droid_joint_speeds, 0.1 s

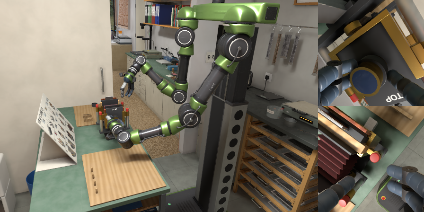R joints 33 -5 137 46 -99 125, 433 -330 1112, 26 0 -97, -74 -64 -20, 42, tips 0 -30 145, 12 29 146, -12 29 147. L joints -20 21 51 120 -61 111, 534 -182 1011, -22 -96 -18, 73 -29 62, 39, tips 0 29 145, 12 -26 146, -12 -27 147. Torso joints 747. Base. Camera 780 1023 1605, -37 -85 -38, -92 38 4

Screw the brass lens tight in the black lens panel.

[0.00, 0.00, 0.00, 0.00, 0.00, 0.00, 0.67, 0.000, 0.000, 0.000, 0.000, 0.000, 0.000, 0.000, 0.000, 0.000, 0.00, 0.00, 0.00, 0.01, -0.03, -0.08, 0.83, 0.000, -0.030, -0.010, 0.000, 0.023, -0.005, 0.000, 0.027, -0.005, 0.000, 0.000, 0.000, 0.00]
